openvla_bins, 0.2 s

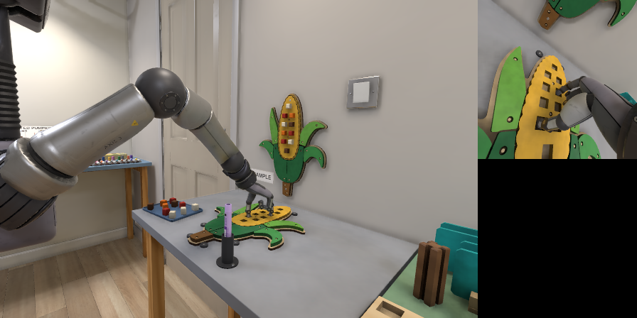R 66 173 747, -3 98 18, 97 -2 24, 39, tips 13 3 105, 13 74 106, 5 36 57, -8 35 50. Base. Camera 286, 2 -99 -13

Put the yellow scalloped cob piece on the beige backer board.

126 114 126 128 128 128 69 128 134 128 128 122 128 128 128 130 128 128 129 128 128 128
